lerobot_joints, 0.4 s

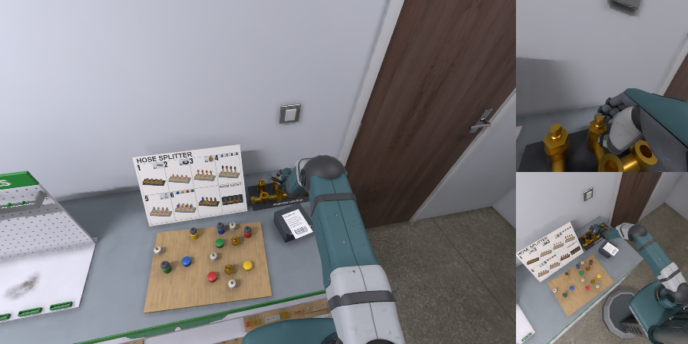R joints -3 74 76 -22 44, 777 73 69, 33 44 -84, 86 -51 8, 18, tips 0 36 121, 25 66 124, 6 72 126. Torso joints 835. Base. Camera 19 172 928, 69 -1 -72, -2 -100 0
{"j1.pos": -3.1, "j2.pos": 74.3, "j3.pos": 75.8, "j4.pos": -21.6, "j5.pos": 43.9, "grip.pos": 19, "thumb_x.pos": 0.1, "thumb_y.pos": 35.6, "thumb_z.pos": 120.6, "index_x.pos": 25.0, "index_y.pos": 65.8, "index_z.pos": 124.1, "middle_x.pos": 5.9, "middle_y.pos": 72.1, "middle_z.pos": 125.6, "t1.pos": 835.4, "forward.pos": 0.0, "left.pos": 0.0, "turn_left.pos": 0.0}

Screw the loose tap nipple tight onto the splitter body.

{"j1.pos": -3.0, "j2.pos": 74.5, "j3.pos": 75.6, "j4.pos": -21.3, "j5.pos": 43.8, "grip.pos": 47, "thumb_x.pos": 12.3, "thumb_y.pos": 17.0, "thumb_z.pos": 124.3, "index_x.pos": 24.0, "index_y.pos": 80.4, "index_z.pos": 125.7, "middle_x.pos": 6.4, "middle_y.pos": 76.5, "middle_z.pos": 125.3, "t1.pos": 835.3, "forward.pos": 0.0, "left.pos": 0.0, "turn_left.pos": 0.0}
